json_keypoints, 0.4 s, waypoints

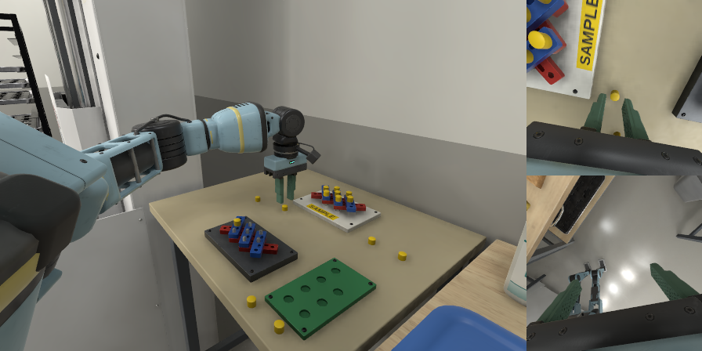R 415 -379 296, 0 0 -100, 0 -100 0, 110. L 378 728 40, -1 0 -100, -81 -58 1, 27. Base. Camera 317 -4 388, 0 93 -36, 100 -1 -2
{"right": {"points": [415.3, -379.1, 415.9, 415.4, -314.1, 295.8, 415.4, -444.1, 295.9]}, "left": {"points": [378.5, 728.2, 160.4, 358.7, 714.3, 40.5, 396.8, 741.5, 40.2]}, "base": [0.0, 0.0, 0.000]}

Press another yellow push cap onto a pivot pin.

{"right": {"points": [415.3, -379.0, 415.8, 415.3, -314.0, 295.8, 415.3, -444.0, 295.8]}, "left": {"points": [377.7, 727.0, 137.5, 357.9, 713.2, 17.7, 396.1, 740.4, 17.4]}}
